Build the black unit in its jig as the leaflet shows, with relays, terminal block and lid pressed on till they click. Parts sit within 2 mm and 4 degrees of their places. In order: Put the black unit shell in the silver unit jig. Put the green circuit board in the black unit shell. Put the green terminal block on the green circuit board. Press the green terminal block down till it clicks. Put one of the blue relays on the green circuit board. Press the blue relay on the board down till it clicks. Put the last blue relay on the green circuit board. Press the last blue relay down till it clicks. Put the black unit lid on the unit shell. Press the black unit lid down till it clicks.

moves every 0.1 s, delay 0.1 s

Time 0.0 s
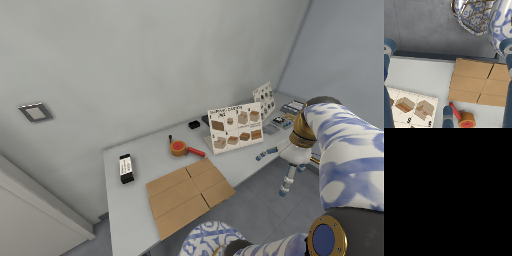C536 R580600319500600500401500487142t500418647i571541647m429541647e537534248

hold
R500498500
R500492500e500492500
R500485500e500484500
R500478500e500479500
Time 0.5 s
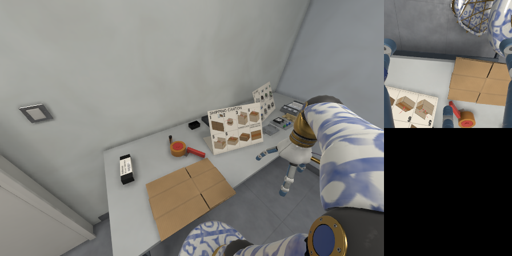C536 R580600319500600500401500487142t500418647i571541647m429541647e537534248

R500473500e500479500
R500475500e500479500
R500479500e500479500
R500479500e500479500
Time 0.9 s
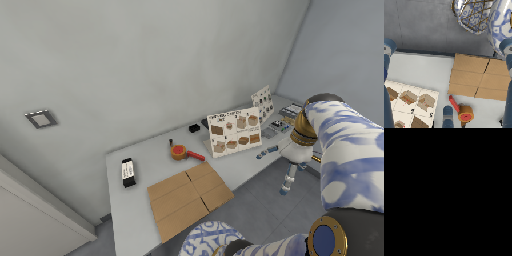C536 R580599319500600500401500487142t500418647i571541647m429541647e537534248

R500478500e500479500
R500479500e500479500
R500480500e500479500
R500479500e500479500
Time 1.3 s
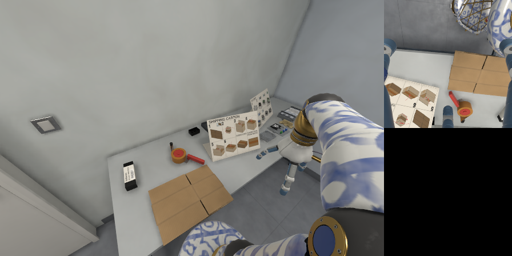C536 R580598319500600500401500487142t500418647i571541647m429541647e537534248

R500481500e500479500
R500485500e500479501
Re500486501
R500498500
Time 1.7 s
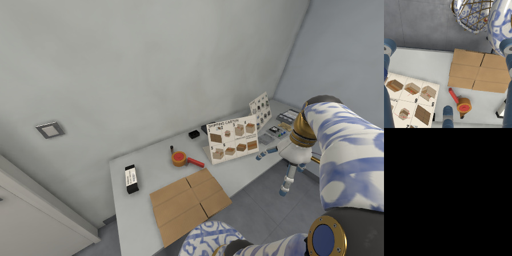C536 R580600319500600500401500487142t500418647i571541647m429541647e537534249

hold
hold
hold
hold
B501498502
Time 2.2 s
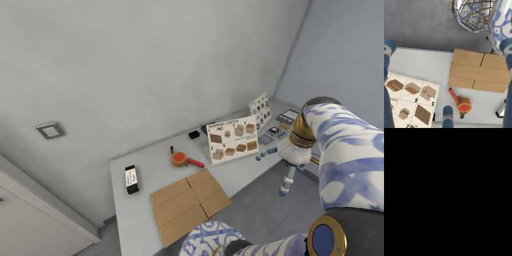C536 R580600318500600500401500487142t500418647i571541647m429541647e537534248

B504492505
B508485509
B511479514
R501500501 B514473518
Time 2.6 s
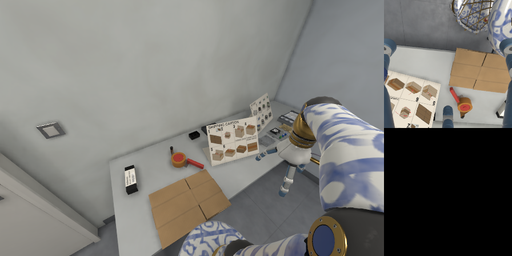C536 R580600318500600500401500487142t500418647i571541647m429541647e537534248

B518467522
B521461526
B524456529
B526451532
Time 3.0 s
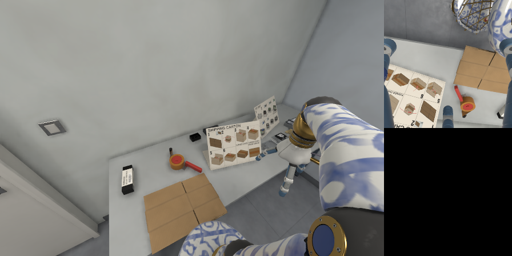C536 R580600319500600500401500487142t500418647i571541647m429541647e537534248

B529447535
B532443538
B534440540
B535438542
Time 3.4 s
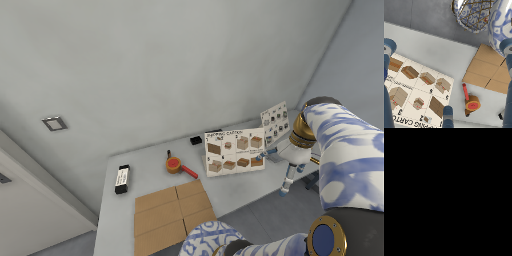C536 R580600319500600500401500487142t500418647i571541647m429541647e537534248

B535437543
B536435543
B536435543
B536436543
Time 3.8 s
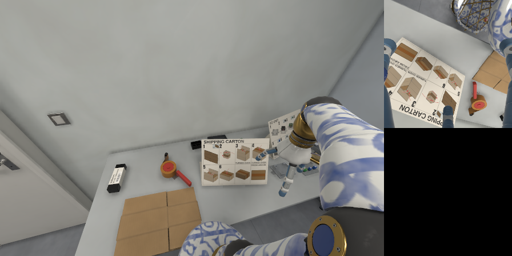C536 R580600319500600500401500487142t500418647i571541647m429541647e537534248

B535436542
B534438541
B533441540
B531444538
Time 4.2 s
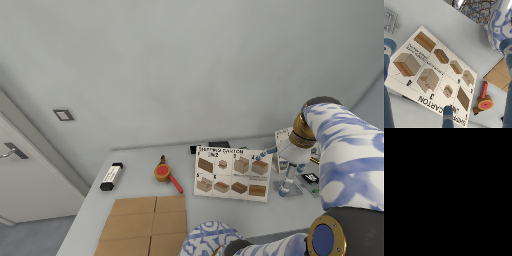C536 R580600318500600500401500487142t500418647i571541647m429541647e537534248

B529447535
B527451532
B524456529
B521462525
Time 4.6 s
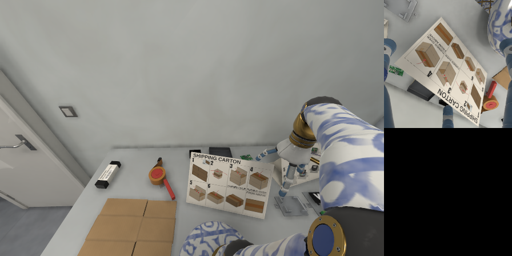C536 R580600318500600500401500487142t500418647i571541647m429541647e537534248

B517467521
B514473518
B511479514
B508486509
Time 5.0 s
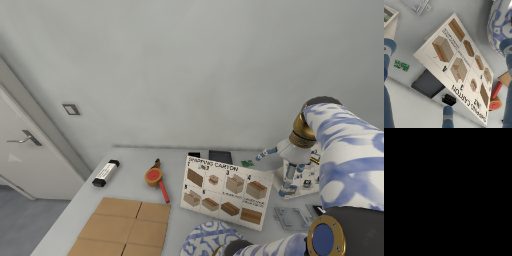C536 R580600318500600500401500487142t500418647i571541647m429541647e537534248

B504493505
hold
hold
hold
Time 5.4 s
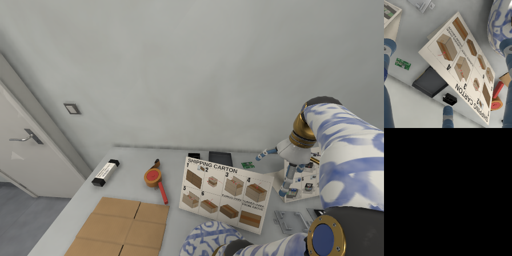C536 R580600319500600500401500487142t500418647i571541647m429541647e537534249

hold
hold
R499500501
R495501506500498500500t500506500i495497500m505497500
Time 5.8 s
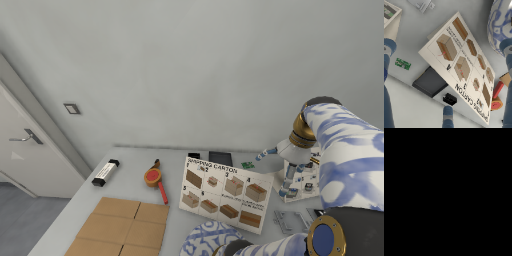C536 R580600319500600500401500487142t500418647i571541647m429541647e537534249

R490502512500495500500t500512500i490494500m510494500
R482503521500491500500t500511500i490494500m510494500
R475505530500487500500t500509499i491495499m509495499
R469507538500484500500t500506500i492496500m508496500
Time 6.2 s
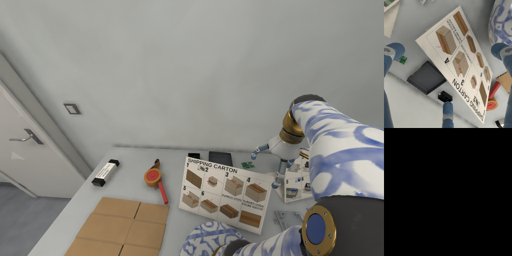C536 R573602327500600500403500475121t500431647i559534647m441534647e538533253

R465508543500483500500t500505500i496498500m504498500
R464508544501483500500t500501500
R463507544501482500500t500500501i493496501m507496501
R463507543501482501500t500498500i499499500m501499500
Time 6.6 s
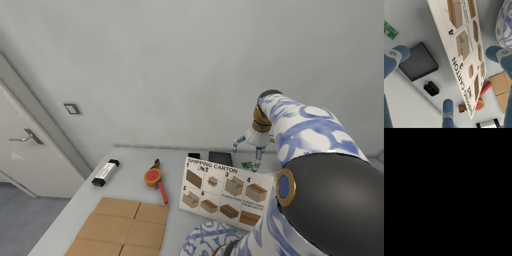C536 R557605345501600500413500451111t500435647i554531647m446531647e536533266

R464507543501482501500t500502500m499500500
R464508544501482501500t500507500i495497500m505497500
R464508544501482500500t500503499i501501499m499500499
R463508544501482500500t500504500i496498500m504498500
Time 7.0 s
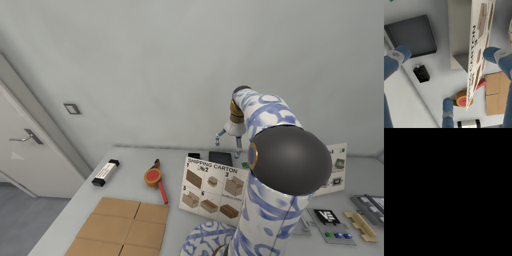C536 R542609363500600499429500430103t500439647i550529647m449529647e533536282

R464508544501482500500t500499500i503502500m497502500
R465510542501481501500t500499500
R467513540501481501500
R471517536501482500500
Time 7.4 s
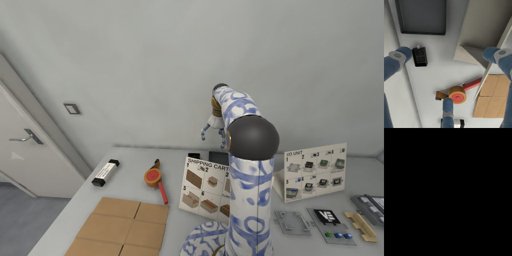C536 R527613380500600499450499413107t500438647i553531647m447531647e528543299

R472521534501483500500
R473528533501486501500
R474536532501488501500
R477544528501489500500
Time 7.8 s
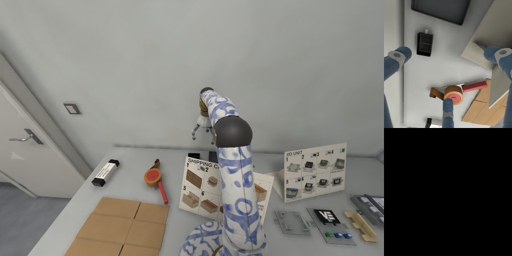C536 R515625394500600499470499405108t500438647i553531647m447531647e524554314

R481548524501490500500
R483550521501490500500
R485551519501489500500
R485553518501487501500
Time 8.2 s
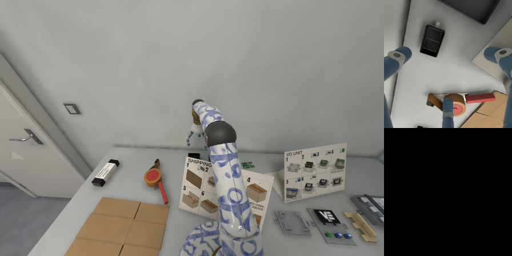C536 R507646403501600499485499401108t500438647i553531647m447531647e521566325

R487552517502487501500e491530520
R490550514501492500500
R492547510501497500500
R496539506
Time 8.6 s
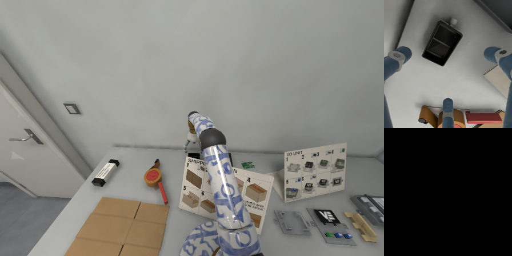C536 R502667408500600499498499400108t500438647i553531647m447531647e517579333

R500531503
R501521501
R501513500
R500506500
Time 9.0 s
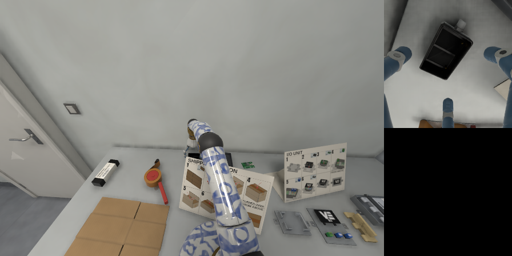C536 R502677409500600499498499400108t500438647i553531647m447531647e517584335

hold
R500500500
hold
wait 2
R502505497
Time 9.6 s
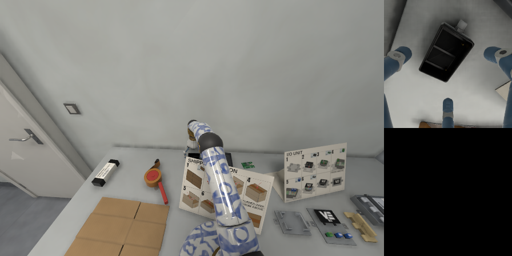C536 R502678409500600500498500400108t500438647i553531647m447531647e517584335

R503511494
R503516495
R502518496e505504503
R501515498e505505503
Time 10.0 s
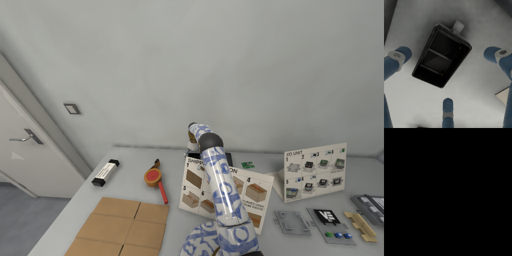C536 R503684407500600500498500400108t500438647i553531647m447531647e518585336

R501510499
R500505500
hold
hold
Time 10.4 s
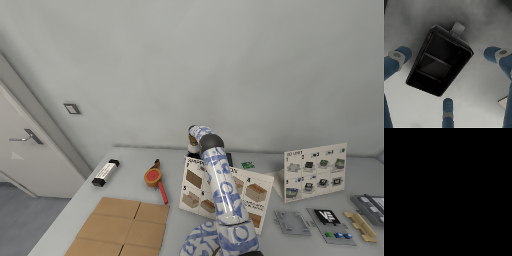C536 R503687407500600500497500400108t500438647i553531647m447531647e518586336

hold
Rt500508500i491495501m509495501
hold
Ri491495500m509495500
Ri492495500m509495500
Rt500501500i492495500m509495500
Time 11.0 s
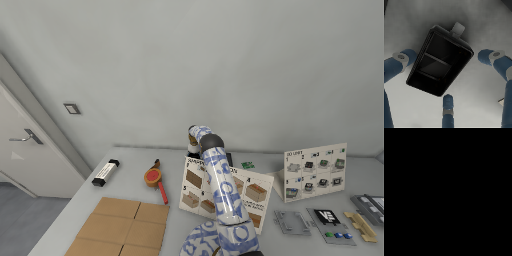C536 R503687407500600500497500400089t500445647i544526648m456526648e518586336

Ri492495499m508495499
Ri492495499m508495499
Ri492496499m508495499
Ri494496500
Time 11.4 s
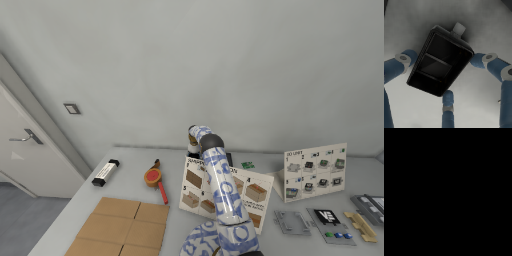C536 R503687407500600500497500400074t500446647i535520647m465520647e518586336

Ri494496499m507496499
Ri494495499m507495499
Rt500502500i494495499m507495499
R500499500t500504500i494495499m505495499
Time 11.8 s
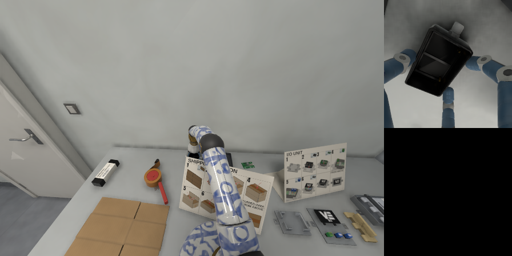C536 R503687407500600500497500400066t500444647i529517647m472517647e518586336

R500493499t500506500i496496499m503496499
R501485499t500508500i499497499m499497499
R502473497
R505463496500501500500
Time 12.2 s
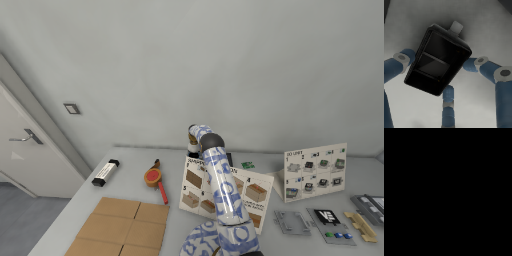C536 R503683407500600500497500400063t500444647i527516646m473516646e519582335

R512459493500505500500
R520460490500511500500
R529463487500518500500
R535464486499523500500
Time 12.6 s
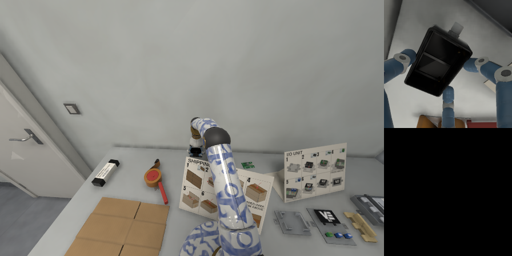C536 R509666404500600501486501401064t500445647i527517646m473516646e523569328

R538465484499525500500
R540465484499525500500
R540464484500524500500
R540464484499524500500
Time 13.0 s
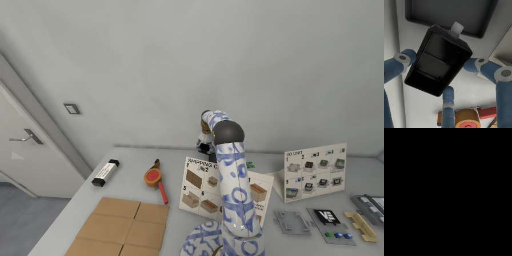C536 R525651397500600501452500412064t500445647i527517646m473516646e529558319

R540465483499524500500
R540465483499525500500
R541466482499525499500e506486482
R542467481499525499500
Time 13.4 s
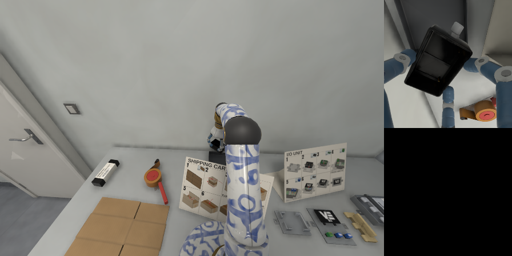C536 R542636390499600501425500434064t500445647i527517646m473516646e534550310

R541470480499526500500
R543473478499527500500
R543475476500527500500
R543477474500527500500
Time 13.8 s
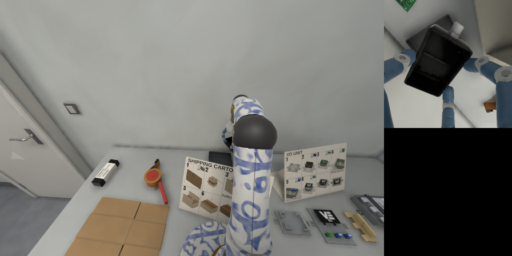C536 R560624382500600501405500467064t500445647i527517646m473516646e538545303

R544480472499528500500
R545484471499528500500
R544486470499528500500
R544488469499529500500
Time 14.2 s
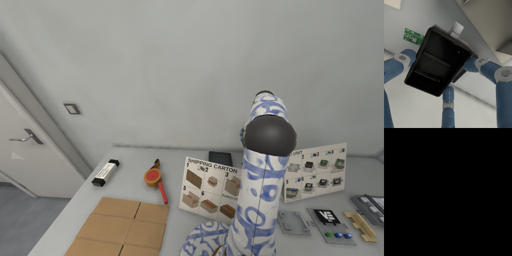C536 R579616370499600501400499508064t500445647i527517646m473516646e542542297

R543489469500529499500
R542491469500529499500
R540494468500529500500
R539499467499529500500
